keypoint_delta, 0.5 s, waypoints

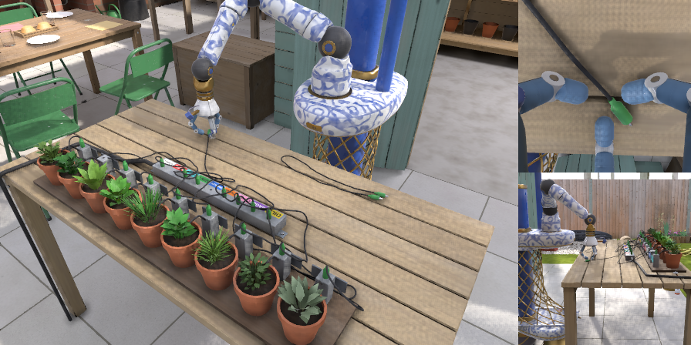R -196 722 1251, -1 100 0, -44 0 90, 33, tips 0 -24 132, 21 12 133, -21 12 132. Base. Camera 736, -1 58 81, 100 1 0

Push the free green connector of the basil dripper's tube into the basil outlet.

R500515503499500505503500497t500502500i498498500m502499500 B499500500
